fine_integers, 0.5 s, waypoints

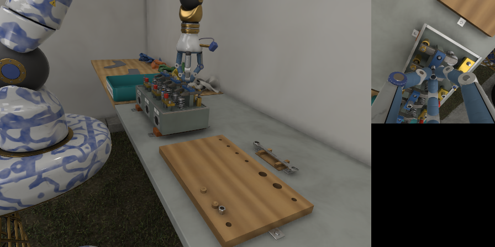R 520 134 170, 1 0 -100, -100 2 -1, 8, tips 0 -11 146, 10 6 146, -12 6 146. Base. Camera 163 -577 354, 41 82 -41, 90 -43 4
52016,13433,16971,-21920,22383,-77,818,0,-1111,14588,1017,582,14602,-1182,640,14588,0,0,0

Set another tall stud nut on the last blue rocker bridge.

52271,13105,16158,-22027,22498,92,0,0,-379,14236,-2,-7,14001,118,140,13888,-9,10,2
